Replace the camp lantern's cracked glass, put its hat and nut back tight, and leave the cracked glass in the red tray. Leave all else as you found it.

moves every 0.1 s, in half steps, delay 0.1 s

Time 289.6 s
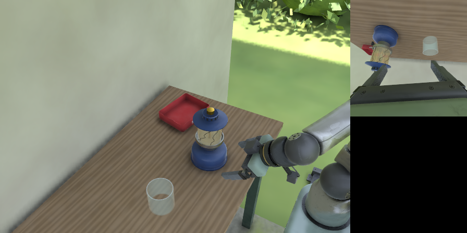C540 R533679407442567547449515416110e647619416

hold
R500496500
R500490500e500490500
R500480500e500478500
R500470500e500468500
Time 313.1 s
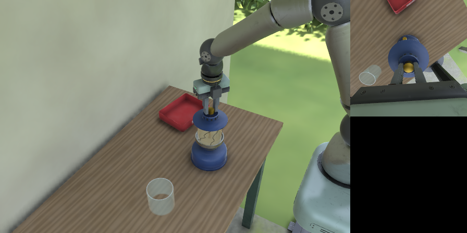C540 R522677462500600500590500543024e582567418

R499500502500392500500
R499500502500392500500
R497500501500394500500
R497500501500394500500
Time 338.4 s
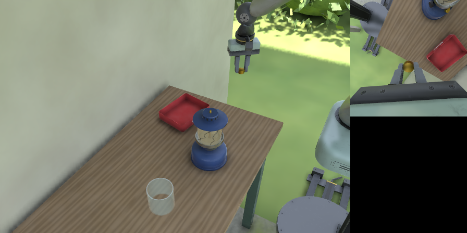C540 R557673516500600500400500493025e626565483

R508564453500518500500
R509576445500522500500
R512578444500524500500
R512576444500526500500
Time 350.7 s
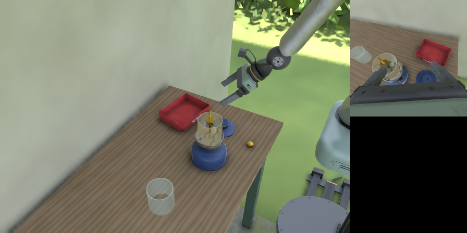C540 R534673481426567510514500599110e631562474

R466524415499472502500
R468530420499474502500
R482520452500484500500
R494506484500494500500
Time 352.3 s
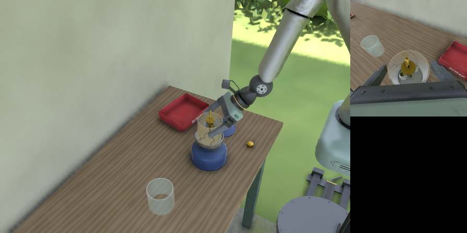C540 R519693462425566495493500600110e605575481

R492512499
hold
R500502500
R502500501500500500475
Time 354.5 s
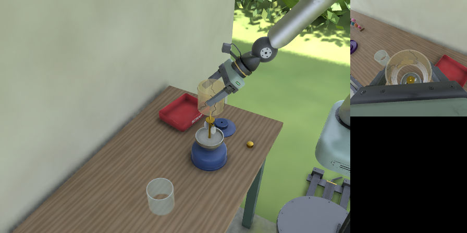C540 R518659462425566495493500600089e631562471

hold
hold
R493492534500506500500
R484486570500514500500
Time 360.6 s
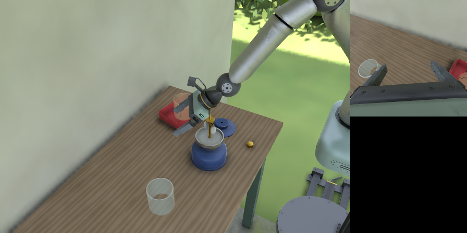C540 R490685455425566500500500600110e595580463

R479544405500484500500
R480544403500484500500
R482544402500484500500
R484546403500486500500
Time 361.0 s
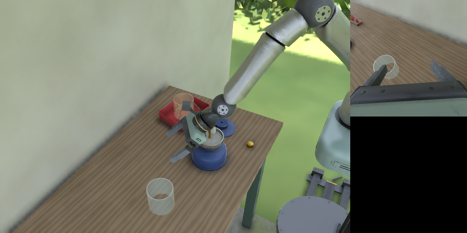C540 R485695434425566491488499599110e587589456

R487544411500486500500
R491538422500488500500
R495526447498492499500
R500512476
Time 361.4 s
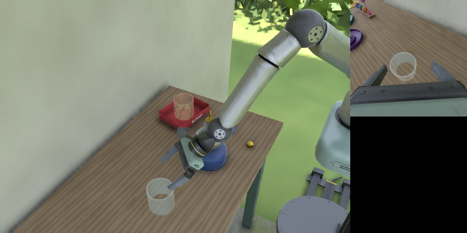C540 R482704414427566484478499597110e581598447

hold
hold
R500500500
R496504498
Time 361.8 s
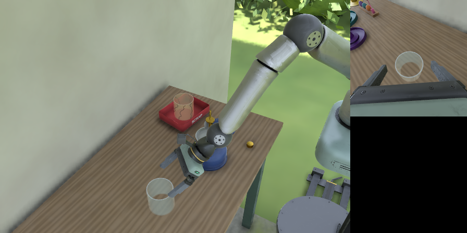C540 R482706411427566482476500597110e580599446

R492514499
R484526497
R476540496
R473548492
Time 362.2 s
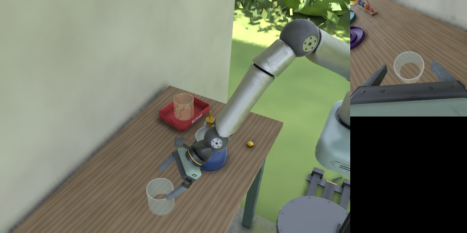C540 R480710410427566482476500597110e578602446

R476546494499500502500
R480538495
R482532496
R486526496
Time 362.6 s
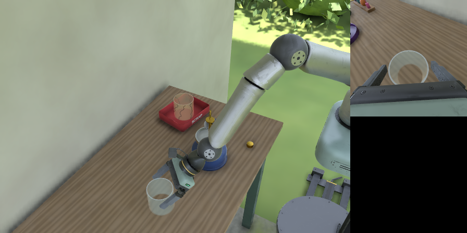C540 R474719409427566482476500597110e573612445

R492516499
R496508500
R498502499
hold
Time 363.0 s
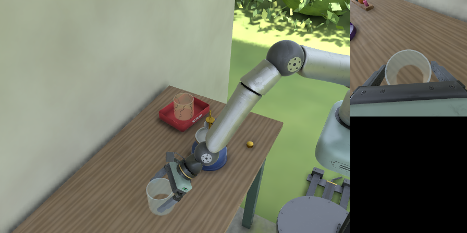C540 R473723409427566482476500597110e571617444

R500500500500500500475
hold
hold
hold
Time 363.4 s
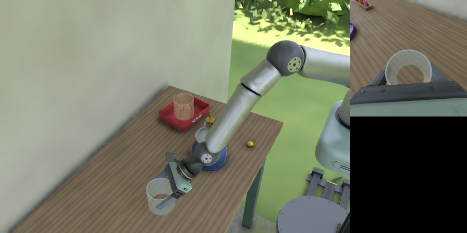C540 R473723409427566482476500597088e571617444

R500498500
R500482500500500500496
R500462500
R500452500
R501456498
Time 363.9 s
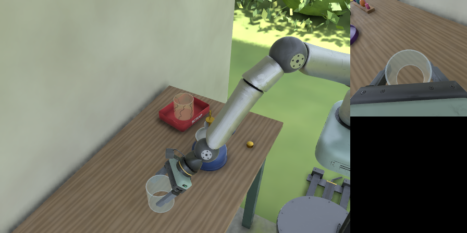C540 R473717409427566482476500597088e572614444

R500472500
hold
hold
hold
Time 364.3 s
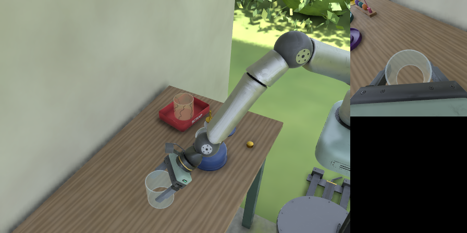C540 R473713409427566482476500597088e574609443

R514478513500498500500
R527454527
R538432541500498500500
R546426545
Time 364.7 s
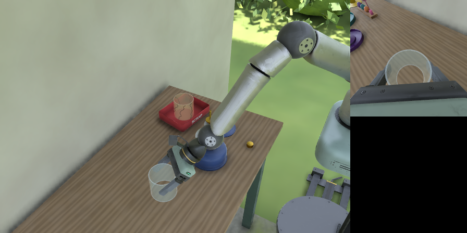C540 R477706413427566481475500597088e577604447

R547420552
R548420554500504500500
R548422554500508500500
R547422556501508498500
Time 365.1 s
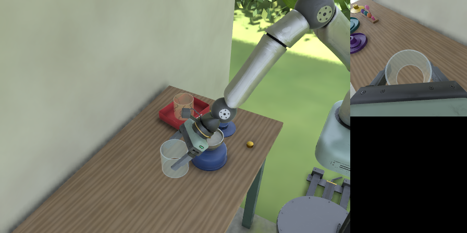C540 R487689424427566482477500597088e588588456

R546420558501510498500
R546422558500510500500
R545422555500510500500
R546422560500510500500
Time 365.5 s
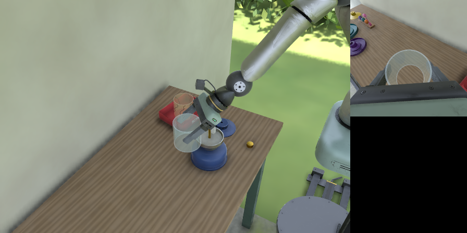C540 R498672436426566488483500599088e605574459

R546424558500510500500
R546432560500512500500
R547456562500514500500
R549482568500516500500
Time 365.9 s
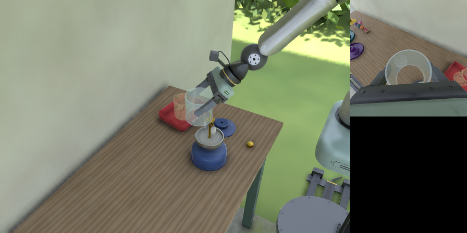C540 R508656449425566494492500600088e623564460

R543508565500516500500
R536522556501516498500
R520516533
R507506510
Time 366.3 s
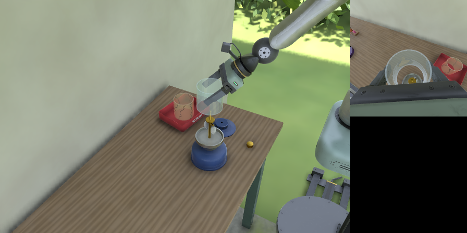C540 R517658462425566502503500600088e631562462

R500502504500502500500
hold
hold
R500508500
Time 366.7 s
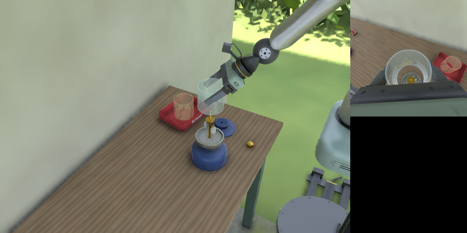C540 R518658462425566503504500600088e631562462

R500518500
R500536500
R500550500
R501562498
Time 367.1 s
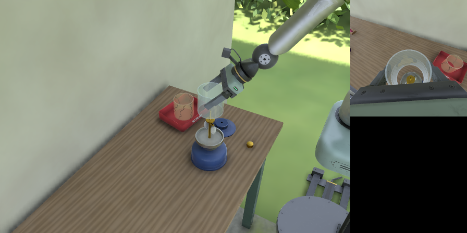C540 R518664462425566503504500600088e628562463

R501566498
R502570501e442524522
R500570500e441528524
R500566500e444530517
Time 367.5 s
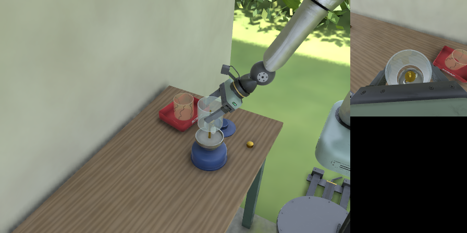C540 R518679462425566503504500600088e617567467

R503560499e449530510
R502546501e462524507
R499534502
R500526500
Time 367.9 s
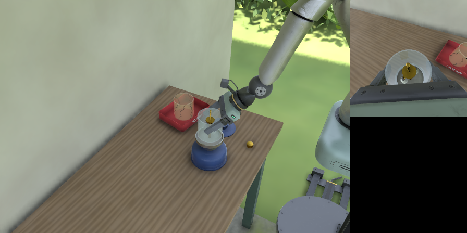C540 R518691462425566503504500600088e606573470

R502520501
R500514500
R500508500
R500504500
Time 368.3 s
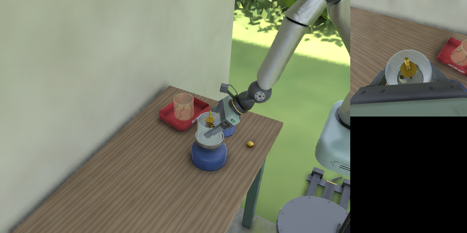C540 R518696462425566503504500600088e602576470

hold
hold
R500502500500500500522
hold
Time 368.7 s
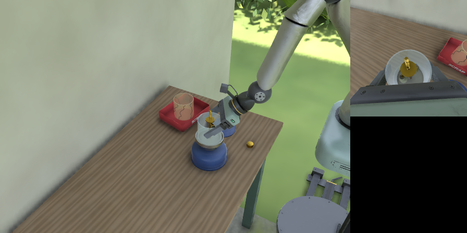C540 R518696462425566503504500600091e601576471

hold
hold
R504494500
R509486500
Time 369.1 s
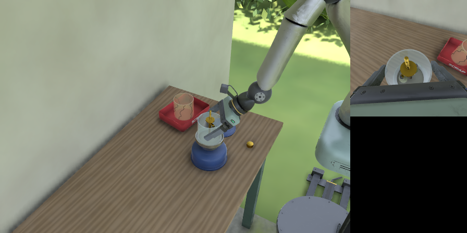C540 R518696462425566503504500600110e601576471

R518470499
R527450499
R536438503501500498474
R541434507
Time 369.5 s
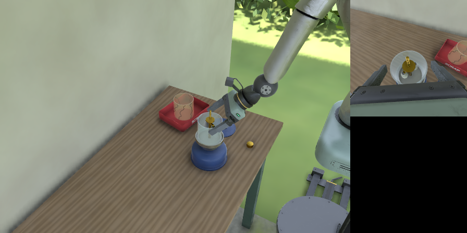C540 R522687462425566503504500600110e609571470

R545444527500504500500
R552460554500510500500
R547482576501514498500
R535504584499514497500
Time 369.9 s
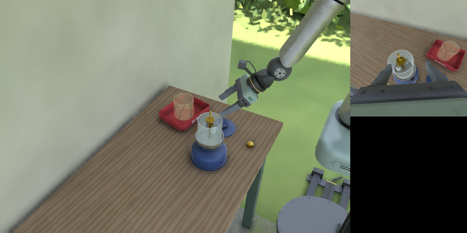C540 R533677470425566507509500600084e626563469

R521528586499514497500
R512548582499514497500
R508564571501514498500
R509574559501514498500
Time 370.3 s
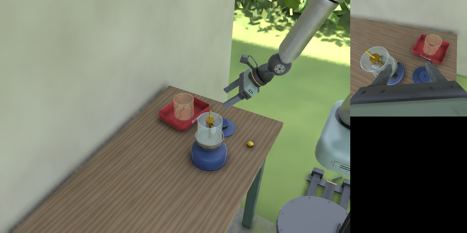C540 R538684489428568514519500598084e625564475

R512584547501516498500
R516592538501516498500
R517594530499514497500
R516588527498512499500
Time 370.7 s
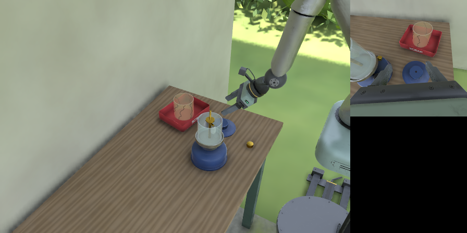C540 R541703498431569522530500595084e608574483

R514572522500510500500
R510550513501508498500
R506526507
R503510503500502500500
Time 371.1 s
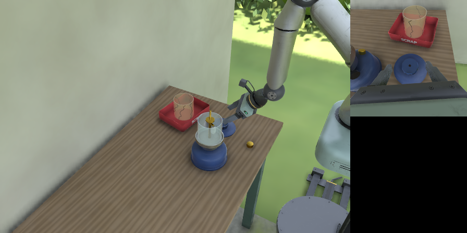C540 R543717502433569527537500593084e594586490

hold
hold
R495512502
R487526505
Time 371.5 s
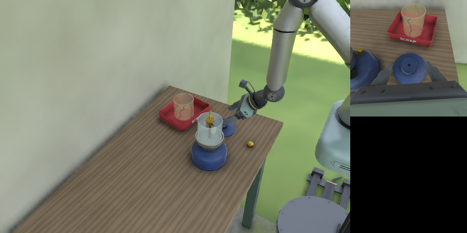C540 R543718503433569527537500593084e593587490

R482536507
R479540508
R481538509
R484530506
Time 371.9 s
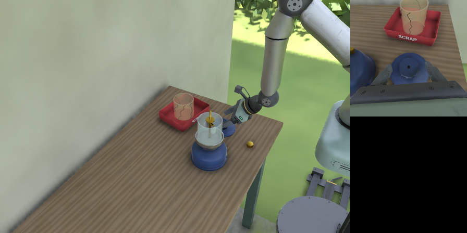C540 R539726504433569527537500593084e587594493

R490520502
R495512502
R497506501
hold
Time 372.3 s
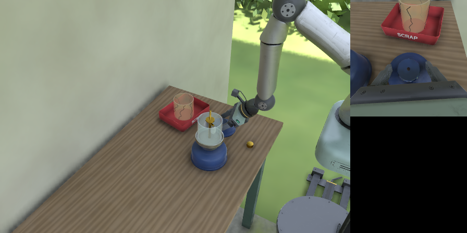C540 R537730505433569527537500593084e584599494

R500500500
R500500500500500500460
hold
hold
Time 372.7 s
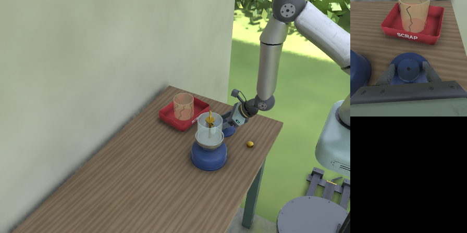C540 R537730505433569527537500593054e584599494

hold
R500496500
R500480500
R500462500500500500490
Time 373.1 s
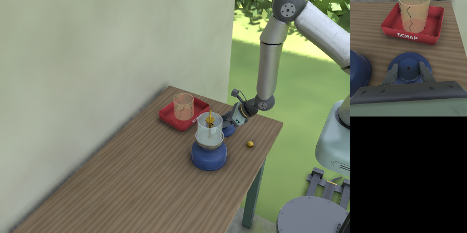C540 R537729505433569527537500593051e584599494

R502454501
R502458501
R500474500
hold
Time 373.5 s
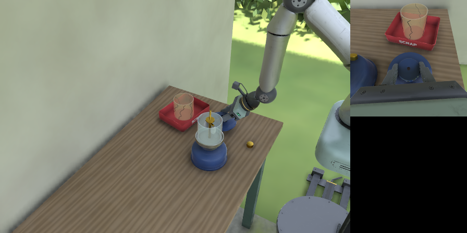C540 R538720505433569527537500593051e590591492

hold
hold
hold
hold
R499486497500498500500
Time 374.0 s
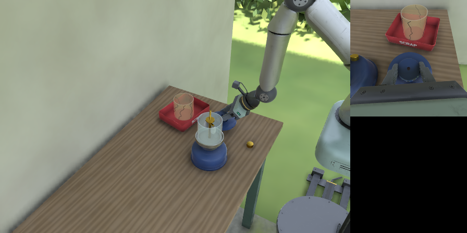C540 R537720505433569527537500593051e591590491

R497468492
R494442484500496500500
R493420477500492500500
R492406474500490500500
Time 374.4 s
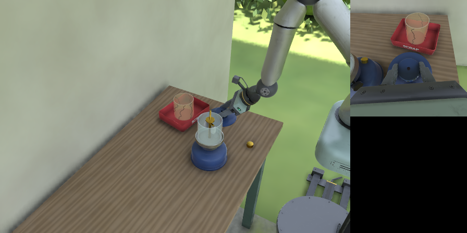C540 R536711503432569525535500594051e596584488

R493402473500490500500
R491400472500490500500
R491400472500490500500
R489402471500490500500
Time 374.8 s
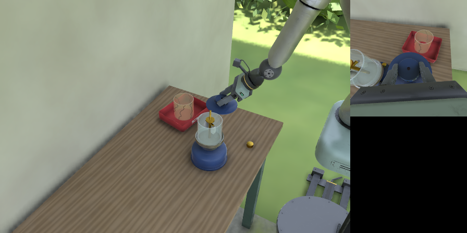C540 R535689497431569520527500596051e614569480

R487404466500490500500
R484414453500486500500
R479426440500482500500
R472446426500480500500
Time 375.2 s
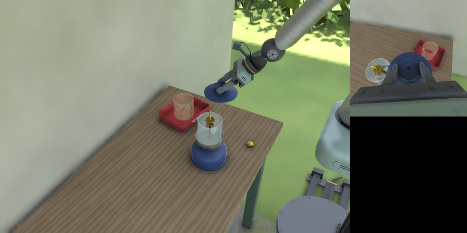C540 R531669488429570513518500598051e632562471

R468464415499478502500
R462490413499476502500
R462510419500476500500
R468516435500482500500
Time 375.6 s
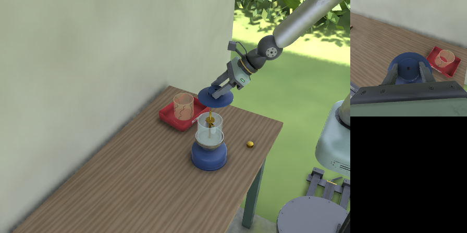C540 R524663470428569501501500600051e634561469

R481512459500488500500
R491506481
hold
hold
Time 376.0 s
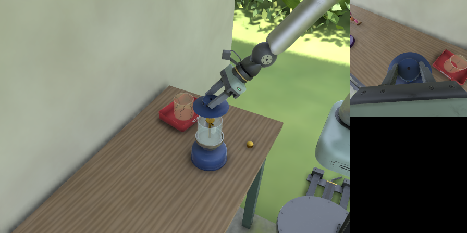C540 R520666462428570495493500600051e628563469

hold
hold
hold
R502512501
R502522501
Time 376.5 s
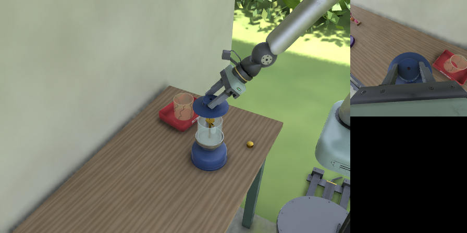C540 R520666462428569495493500600051e628563469

R502522501
R502516501
R500510500
R499504502
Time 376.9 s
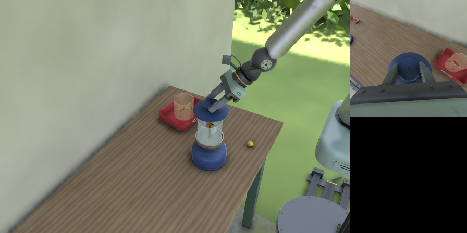C540 R520670462428570495493500600051e625564470

hold
R500500500
hold
hold
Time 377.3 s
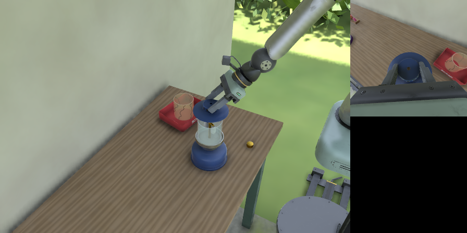C540 R520671462428570495493500600051e624564470

R500504500
R500512500
R500522500
R500528500
